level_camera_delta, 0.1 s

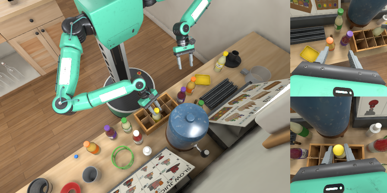R 21 871 379, 46 78 -42, -68 0 -73, 34. L 200 797 638, 18 79 -59, -96 0 -28, 60. Camera 1055, -5 88 48, 100 5 0

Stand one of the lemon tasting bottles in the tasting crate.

R500501500500500501511 L495504464500503500500
